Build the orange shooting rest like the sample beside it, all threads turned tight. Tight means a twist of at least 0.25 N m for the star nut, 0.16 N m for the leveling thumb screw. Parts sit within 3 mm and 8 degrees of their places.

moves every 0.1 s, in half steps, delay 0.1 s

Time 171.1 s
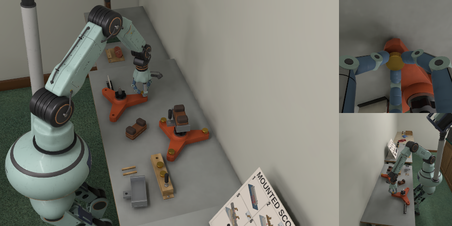C541 R469794619500600500433500425020t500481645i515509644m484509644e440668568

hold
hold
hold
R502500500500530500500
R502500500500562500500
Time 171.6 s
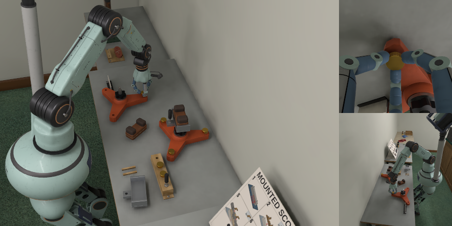C541 R469794619500600500433500425020t500481645i515509644m484509645e440668568

R502500500500590500500
R502500500500608500500
R502500500500616500500
R502500500500618500500
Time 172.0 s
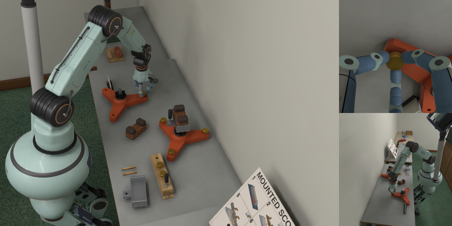C541 R469794619500600500403500477020t500481645i515509644m484510645e440668569

R502500500500622500500
R502500498502622500500
R502500498502618500500
R502500498500618502500
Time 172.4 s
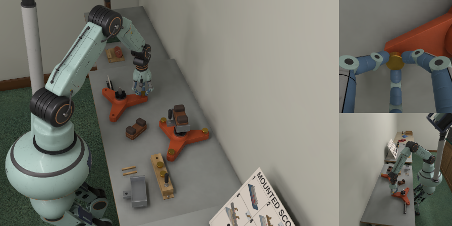C541 R469794620500600500421500561020t500481645i515509644m485510645e440668568

R502500498500620502500
R502500498500622500500
R502500498500618500500
R502500498502618502500
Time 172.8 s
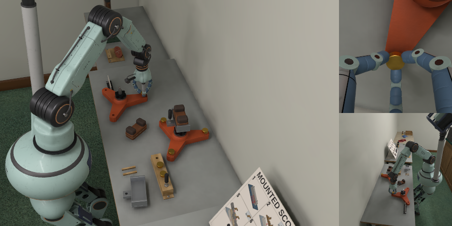C541 R469794620500600500496500600020t500481645i516509645m485510644e440668569

R502500498502620502500
R500500498500620500500
R500500498500620500500
R500500498500618500500
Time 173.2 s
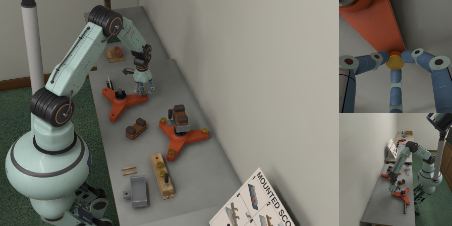C541 R469794620500600500575500566020t500481645i516509645m485510644e440668569

R500500498500620500500
R500500500500620500500
R500500500502618500500
R500500500502616500500t500519490i475486482m523484483
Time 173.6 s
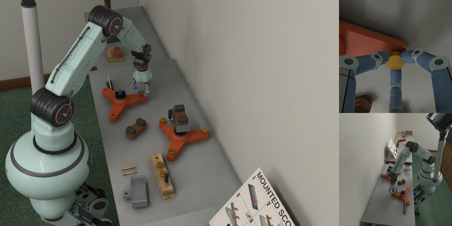C541 R469794619500600500599500484020t500481645i516509645m485510644e440668569

R500500500500618500500
R502500500500618500500
R502500500500618500500
R502500500500616500500t500515493i481489488m518488488
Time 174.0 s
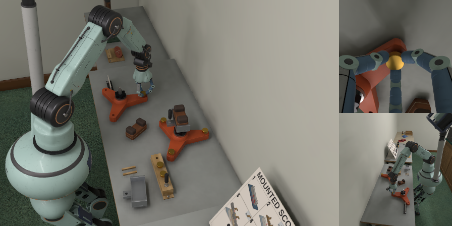C541 R469794619500600500551500414020t500481645i515509644m485509644e440668568

R502500500500600500500t500505498i493496497m507496497
R502500500500576500500t500499500i501500500m500501500
R502500500500542500500t500497500i503501500m498501500
R502502500500516500500t500497500i503501500m498501500
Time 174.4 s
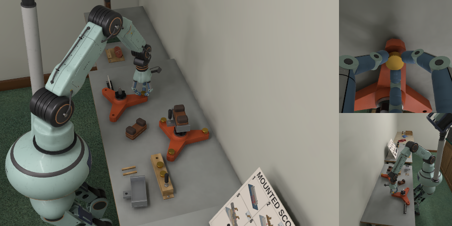C541 R469794619500600500481500402023t500480645i516509645m483510645e440668568

Ri502501500
R500500502500494500500
R500500502500470500500
R500500500500442500500t500501500
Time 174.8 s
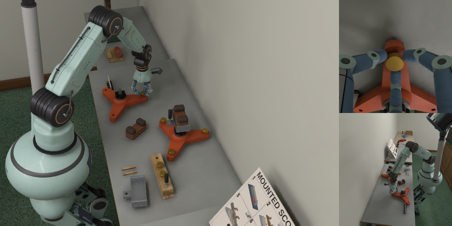C541 R470795619500600500476500403028t500477645i519511645m481511645e441668569

R500500500500412500500m500500499
R500500500500392500500
R500500500500384498500
R500500500500380498500
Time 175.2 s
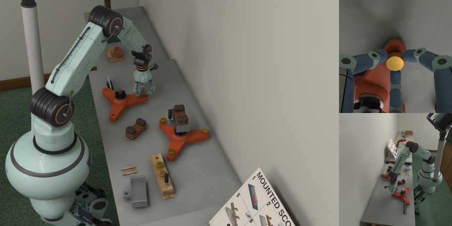C541 R470794620500600500535500406028t500478645i519511645m481511645e441668569

R500500500500382500500t500498500i502501500m498501501
R500500500500382500500i502502501
R500500498500382500500t500497501i503502501m497501502
R500500498500382500500t500497501i503502501m497501501
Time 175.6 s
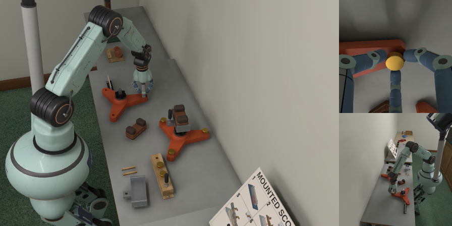C541 R470795620500600500595500468030t500476645i520511645m480512645e440668569

R500500500500380500500m498501501
R500500500500382500500
R500500500498382498500m499501501
R500500500500380498500
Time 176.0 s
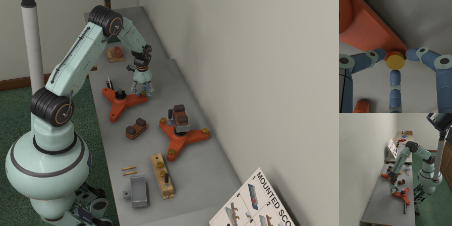C541 R470795619500600500585500552036t500474646i522513646m478513646e441668568

R500500502500380500500
R500500500498382500500
R500500500498382500500
R500500500500382500500
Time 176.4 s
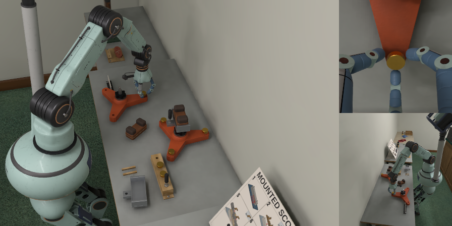C541 R470795619500600500513500599037t500474646i523513646m477514647e441668569

R500500500500382500500
R500500500500382498500
R500500500500382498500
R500500500500380500500
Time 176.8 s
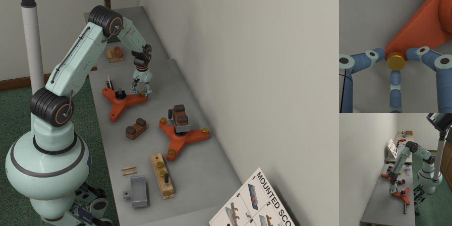C541 R470795619500600500432500574037t500474646i523513646m477514647e441668569

R500500500500382500500
R500500500500382500500
R500500500500380498500
R500500500500384498500t500505501i496498501m505497500
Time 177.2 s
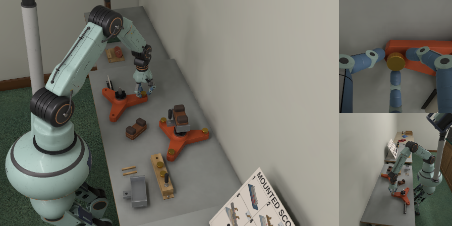C541 R470795619500600500400500494037t500474646i523513646m477514647e441668568

R500500500500402500500t500510501i492495501
R500500500500424500500t500505500i495497500m505497499
R500500500500456500500t500505500i495497500m505497500
Rt500504498i496498498m505497498
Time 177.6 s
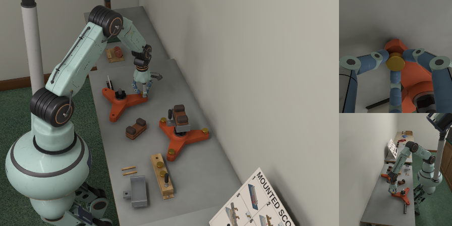C541 R470795619500600500429500429025t500480647i518510647m481511647e441668568

Rt500510495i489494494m512494494
Rt500515492i483490489m518490489
R500500500500506500500i484490491m517491491
R500498500500530500500t500513494i485491492
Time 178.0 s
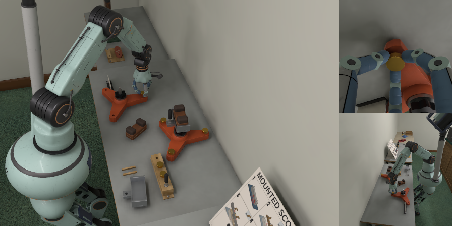C541 R470795619500600500435500424022t500482646i516509646m483510646e441668569

R500498500500558500500t500512495i487492493m514492493
R500498500500588500500i486492493
R500498500500608500500m514491492
R500500500500618500500i485492492m515490492
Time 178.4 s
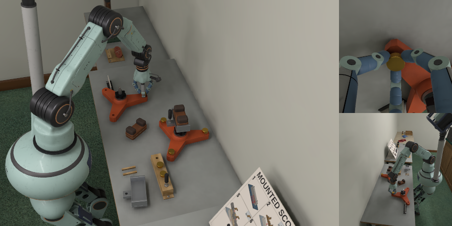C541 R470795619500600500410500456022t500482646i516509646m483510646e441668569

R500500500500618500500t500514493i483491490m516489490
R500498500500620500500t500515493i481490489m518488489
R500498500500618502500
R500500500500618502500
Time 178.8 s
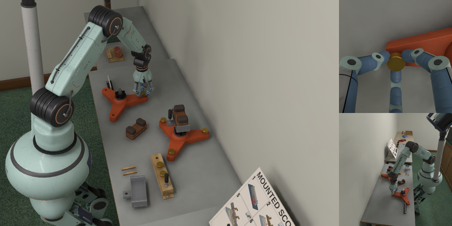C541 R469795619500600500409500541021t500482646i516509646m483510646e440668569

R502500500500618500500
R502498500500620500500
R502498500502620500500
R502500500502620500500
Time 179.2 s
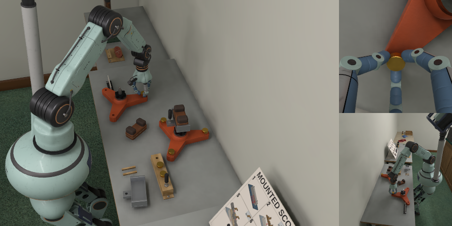C541 R469795619500600499474500596021t500482646i517509646m483511646e441668569

R502498500500620500500
R502498500500620500500m517487490
R502500500500620500500
R502498500500620500500
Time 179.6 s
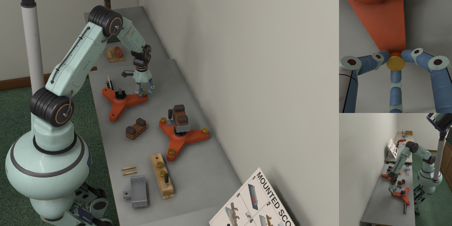C541 R469795619500600500558500581021t500482646i517508646m484510646e440668569

R502498498502618500500
R502500498502618500500i481492490m516488490
R502500498500618500500
R502500498500620500500
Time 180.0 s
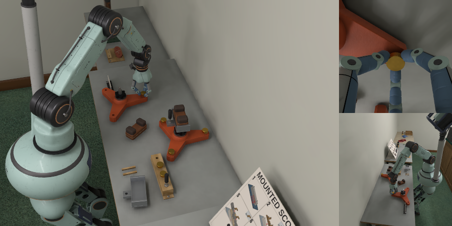C541 R469795620500600500600500507021t500482646i517508646m483510646e441668569

R502500498500620500500t500514493i482492490
R502498498500620500500
R502500498500618500500
R500500498500618500500t500515493
